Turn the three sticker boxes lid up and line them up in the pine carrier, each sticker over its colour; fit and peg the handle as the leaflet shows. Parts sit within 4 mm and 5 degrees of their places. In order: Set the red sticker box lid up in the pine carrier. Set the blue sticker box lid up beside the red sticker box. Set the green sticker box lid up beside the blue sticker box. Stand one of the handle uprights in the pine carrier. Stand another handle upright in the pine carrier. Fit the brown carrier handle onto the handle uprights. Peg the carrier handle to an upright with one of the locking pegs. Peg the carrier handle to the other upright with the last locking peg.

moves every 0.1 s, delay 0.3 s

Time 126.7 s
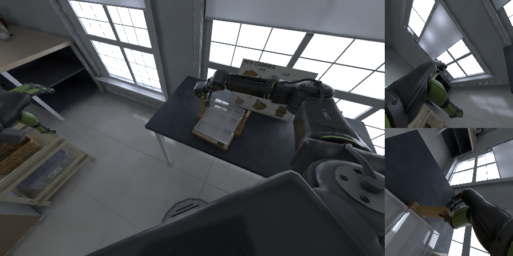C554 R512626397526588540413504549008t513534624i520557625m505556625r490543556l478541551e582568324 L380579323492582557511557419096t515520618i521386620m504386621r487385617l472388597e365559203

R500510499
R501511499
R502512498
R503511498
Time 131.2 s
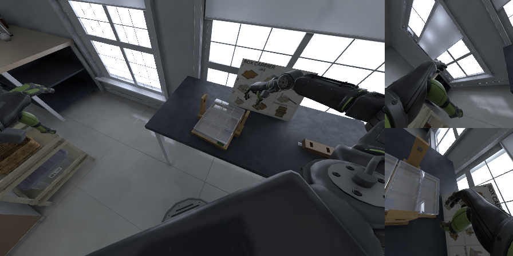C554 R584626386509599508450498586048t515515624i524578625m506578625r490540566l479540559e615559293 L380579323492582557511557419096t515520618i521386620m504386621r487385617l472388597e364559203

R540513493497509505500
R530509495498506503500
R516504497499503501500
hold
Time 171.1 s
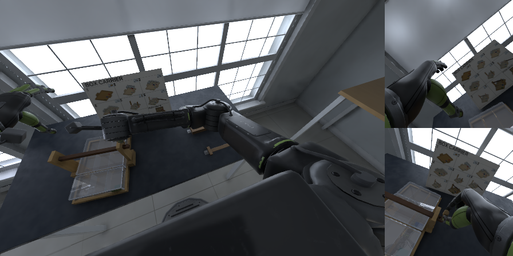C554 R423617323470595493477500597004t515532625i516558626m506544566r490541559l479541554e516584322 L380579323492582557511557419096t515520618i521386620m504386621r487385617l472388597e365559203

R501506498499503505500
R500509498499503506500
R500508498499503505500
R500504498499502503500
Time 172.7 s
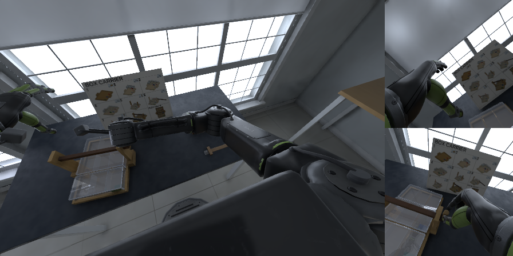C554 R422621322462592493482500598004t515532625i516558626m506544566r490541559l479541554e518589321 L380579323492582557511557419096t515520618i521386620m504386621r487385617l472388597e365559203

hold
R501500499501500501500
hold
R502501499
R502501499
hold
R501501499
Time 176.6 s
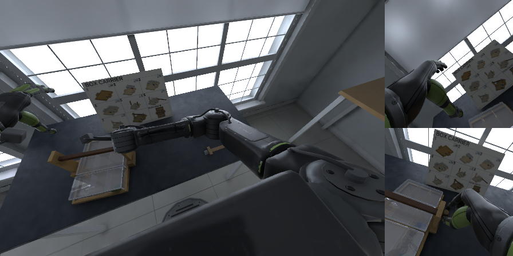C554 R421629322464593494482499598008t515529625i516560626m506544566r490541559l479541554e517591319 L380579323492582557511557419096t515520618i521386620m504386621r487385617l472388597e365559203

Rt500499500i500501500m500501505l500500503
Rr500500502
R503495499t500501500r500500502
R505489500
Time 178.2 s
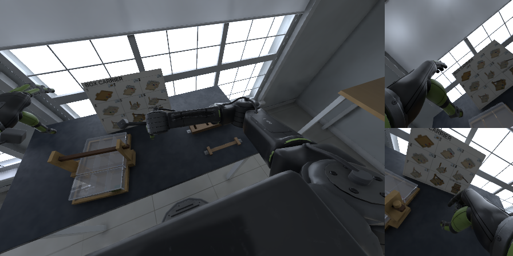C554 R452626337478598497478498598027t515518624i515576625m506544574r490540566l479539559e543586328 L380579323492582557511557419096t515520618i521386620m504386621r487385617l472388597e365559203

R545508523501498493500e536492496
R545508523502498493500e535491495
R545507523502498493500e534491493
R545507523502498493500e532490492
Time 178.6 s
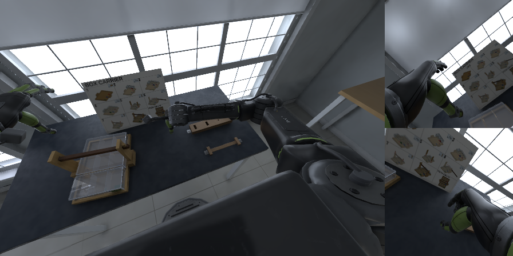C554 R471630347489599499476498597027t515518624i515576625m506544574r490540566l479539559e560582328 L380579323492582557511557419096t515520618i521386620m504386621r487385617l472388597e365559203

R545508523502499493500e530490491
R545508523502499494500e528491490
R545508523502498494500e526492489
R545508523502498493500e524492489
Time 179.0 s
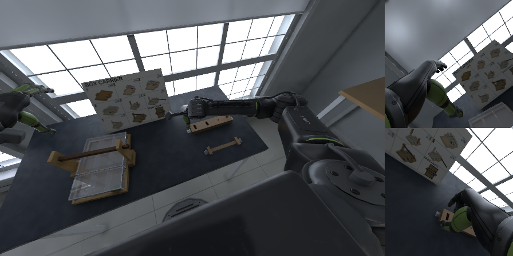C554 R491634357499600502472498596027t515518624i515576625m506544574r490540566l479539559e575578325 L380579323492582557511557419096t515520618i521386620m504386621r487385617l472388597e365559203

R545508522502499493500e522492489
R545508522502499493500
R545508523502498493500
R545508523502498493500
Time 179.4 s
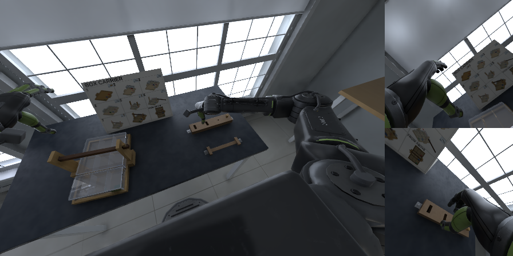C554 R510637368509599505470498595027t515518624i515576625m506544574r490540566l479539559e586575320 L380579323492582557511557419096t515520618i521386620m504386621r487385617l472388597e365559203

R545508522502499493500
R545508522502499494500
R540507520502498494500e508494495
R532505516502498495500
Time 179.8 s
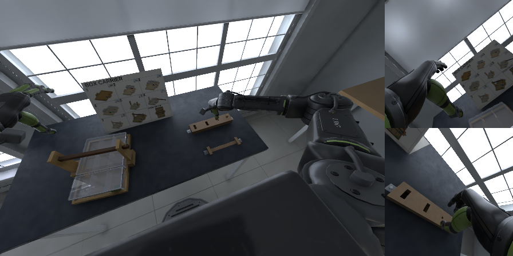C554 R530641378520598508468499595027t515518624i515576625m506544574r490540566l479539559e594572316 L380579323492582557511557419096t515520618i521386620m504386621r487385617l472388597e364559203

R521502511
R509500504500500499500
hold
hold
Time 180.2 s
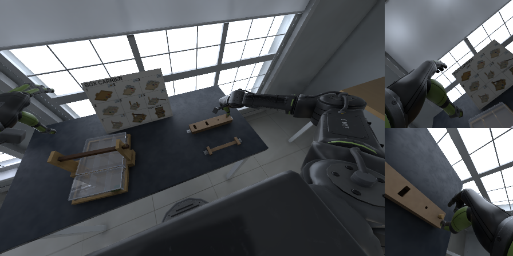C554 R547644387528595510465500594027t515518624i515576625m506544574r490540566l479539559e597570313 L380579323492582557511557419096t515520618i521386620m504386621r487385617l472388597e364559203

hold
R500499499
hold
hold
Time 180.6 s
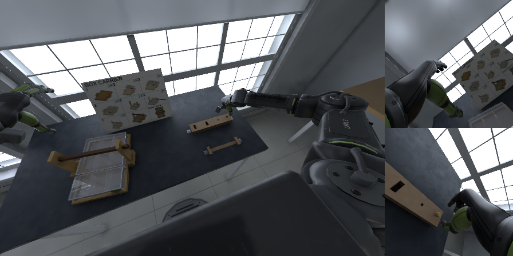C554 R550645388529595510465500594027t515518624i515576625m506544574r490540566l479539559e598570313 L380579323492582557511557419096t515520618i521386620m504386621r487385617l472388597e364559203

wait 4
R499499499
hold
hold
hold
R501507499t500505500i500495500
R502515500
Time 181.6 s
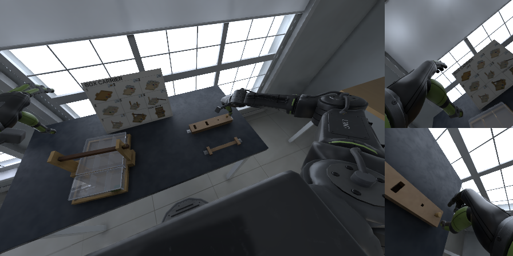C554 R549645388529595510465500594027t515518624i515576625m506544574r490540566l479539559e597570313 L380579323492582557511557419096t515520618i521386620m504386621r487385617l472388597e364559203

R503517500i500495500
R503515501501500500500t500504500i500495500
R502514500t500504500i500495500
R502512500t500504500i500495500
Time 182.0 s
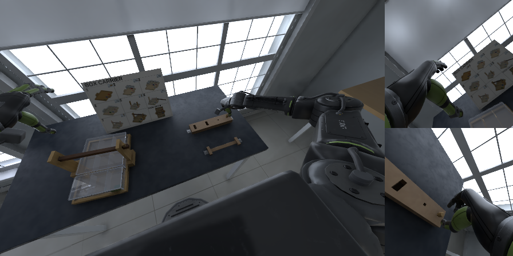C554 R550649388529595510465500594021t515521624i515572625m506544574r490540566l479539559e597572313 L380579323492582557511557419096t515520618i521386620m504386621r487385617l472388597e364559203

Rt500504500i500495500
R501501499t500504500i500495500
Rt500504500i500495500
Rt500504500i501494500
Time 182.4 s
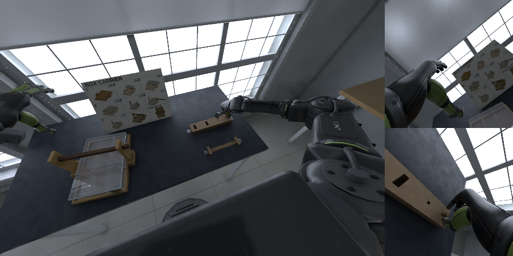C554 R551655389529595511465500594013t515526624i515566626m506544574r490540566l479539559e595575313 L380579323492582557511557419096t515520618i521386620m504386621r487385617l472388597e364559203

Rt500504500i501494500
Rt500504500i501494500
Rt499502500
Rt500504499i500495498m500500499
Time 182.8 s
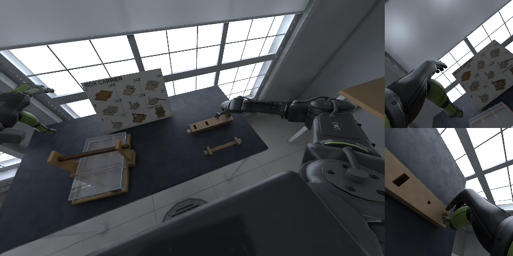C554 R551655389529595511465500594006t515531624i516560626m506544574r490540566l479539559e595575313 L380579323492582557511557419096t515520618i521386620m504386621r487385617l472388597e364559203

Rt500505498m500500497r500500497l500500498
Rt501508498i501493498
R501498499t501506499i501495499m500500497r500500497l500500497
R501493500m500500497r500500498
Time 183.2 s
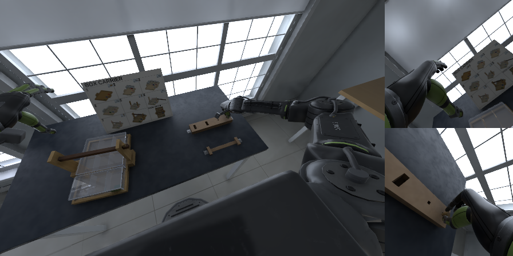C554 R551655389529595511465500594003t515532625i516557626m506544574r490540566l479539559e595575313 L380579323492582557511557419096t515520618i521386620m504386621r487385617l472388597e364559203

R501487500t500505499m500500497r499501498l500501498
R500480500
R498475500500501500500
R489467501500504500500i500499500
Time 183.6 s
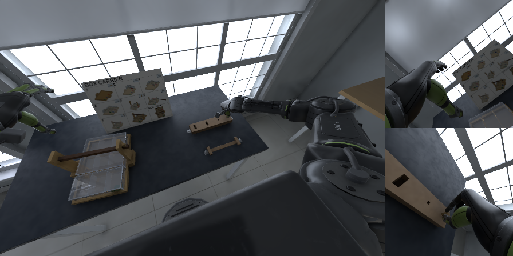C554 R551654389529595511465500594000t517534624i517555625m506544570r490540562l479539556e596574313 L380579323492582557511557419096t515520618i521386620m504386621r487385617l472388597e364559203

R481460502500508500500e492488510
R477456503500509500500t499502501i500499501m500500506r500499505l501499504
R476456503500509499500
R476456502499509499500t500503501
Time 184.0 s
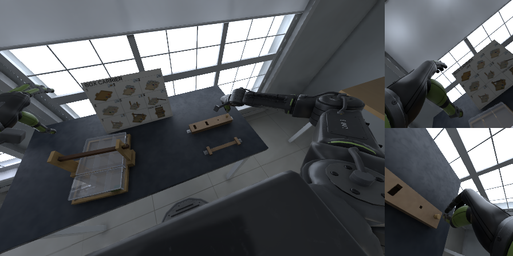C554 R547642389529595510469499595000t516538623i517552625m506544568r490541561l478540555e596571313 L380579323492582557511557419096t515520618i521386620m504386621r487385617l472388597e364559203

R476456503499509500500t500505500l500500501
R480463503500508500500t500505498i500495498
R490481501t501507497i501492497m500500497r500500497l500500498
R499495499t501505498i501494498
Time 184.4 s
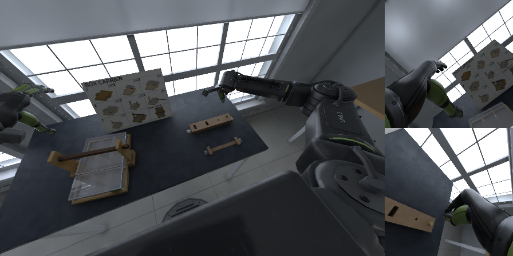C554 R537623391531595506483500598000t515539625i517552626m506544574r490540566l479539559e591566319 L380579323492582557511557419096t515520618i521386620m504386621r487385617l472388597e365559203

Rm500500497r500500497l501500497
R502500499t501504499i501496499m500500498
R504506499500498500500t500498500i500503501m500500499l501500500
R508513498500496500500t500487500i499515501m500500502r500500502l500500502
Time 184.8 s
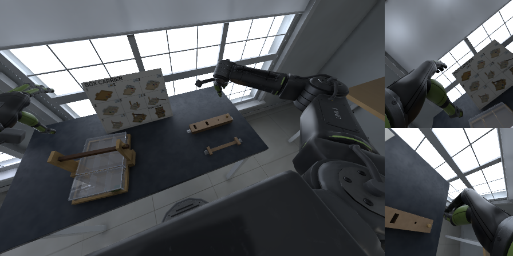C554 R534616391531595504488500599000t515540624i517551625m506544571r490540563l479539557e586564322 L380579323492582557511557419096t515520618i521386620m504386621r487385617l472388597e365559203

R513520496500495500500t500482500i498521501m500500504
R517524495500494500500i498517499r500500502l500500502
R518526496500493501500r500500502l500500502
R518526496500492501500i500503499
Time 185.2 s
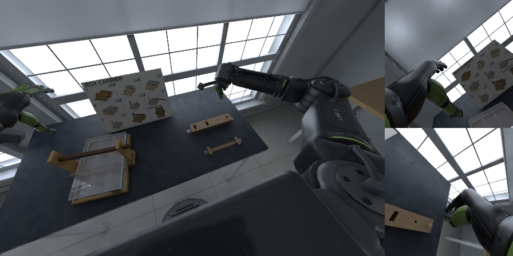C554 R536620391531595505484500599003t515533624i516559627m506544571r490540564l479539557e588565321 L380579323492582557511557419096t515520618i521386620m504386621r487385617l472388597e365559203

R517525496500493500500
R516525496500493500500
R514523496501494500500
R512521497501496501500
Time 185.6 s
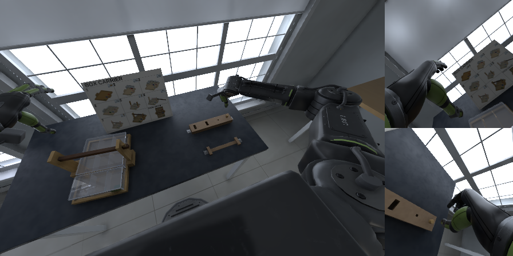C554 R543631389530595508474500596021t515522624i515572625m507544574r490540566l478539560e594568316 L380579323492582557511557419096t515520618i521386620m504386621r487385617l472388597e364559203

R508518498500497501500
R505516499
R503515499e497503502
R502514499
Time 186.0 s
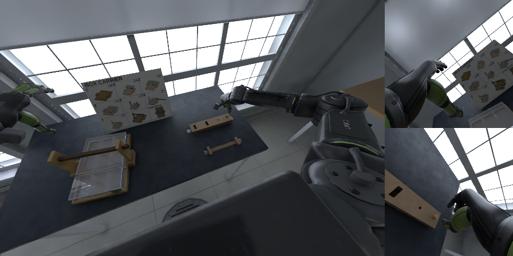C554 R548642388529595510467500594022t515521624i515572625m507544574r490540566l478539560e597570313 L380579323492582557511557419096t515520618i521386620m504386621r487385617l472388597e364559203

R502512500
R502512500
R502511500
R502510499
